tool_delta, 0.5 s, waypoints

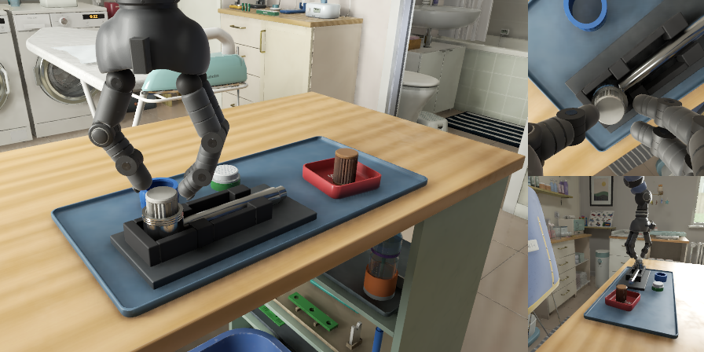R -105 214 459, 2 100 0, 100 -2 -4, 33, tips 0 -29 176, 15 27 178, -15 27 178. Camera 321, 1 42 91, 100 -2 0

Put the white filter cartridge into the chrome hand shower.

R501521522500500500504t500499500i500502500m500502500
